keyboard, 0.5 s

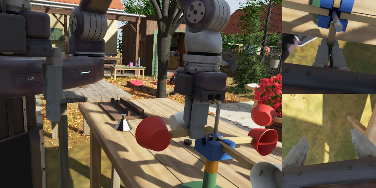R -156 87 247, 0 100 0, 77 0 63, 94. L 114 157 414, -1 100 1, 38 1 -93, 11. Base. Camera 349, 1 21 98, 100 -5 0

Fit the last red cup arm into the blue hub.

L> d1 f6 x11
